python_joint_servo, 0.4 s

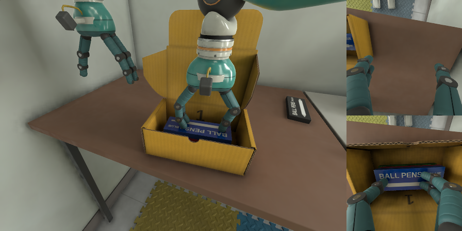R joints 88 21 -78 73 83 -82 -22, 476 32 843, -2 0 -100, -2 100 0, 69, tips 0 -44 146, 12 43 146, -12 41 146. L joints 66 59 -44 89 78 -99 -52, 508 293 926, -1 0 -100, 1 100 0, 126, tips 0 76 146, 12 -74 147, -12 -74 147. Torso joints 477. Base. Head 16 34. Camera 192 24 1049, 80 23 -56, 27 -96 0
right.servo_j([1.534, 0.372, -1.359, 1.276, 1.446, -1.424, -0.378])
right.gripper.move(0.069)
right.move_thumb(0.000, -0.044, 0.146)
right.move_index(0.012, 0.043, 0.146)
right.move_middle(-0.012, 0.041, 0.146)
left.servo_j([1.144, 1.032, -0.768, 1.557, 1.359, -1.736, -0.904])
left.gripper.move(0.126)
left.move_thumb(0.000, 0.076, 0.146)
left.move_index(0.012, -0.074, 0.147)
left.move_middle(-0.012, -0.074, 0.147)
torso.move(0.477)
base.move(0.000, 0.000, 0.000)
head.move(0.277, 0.592)

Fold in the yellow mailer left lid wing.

right.servo_j([1.531, 0.361, -1.369, 1.259, 1.443, -1.426, -0.382])
right.gripper.move(0.073)
right.move_index(0.012, 0.045, 0.146)
right.move_middle(-0.012, 0.048, 0.148)
left.servo_j([1.339, 0.812, -0.843, 1.018, 1.271, -1.689, -1.249])
torso.move(0.476)
head.move(0.276, 0.592)
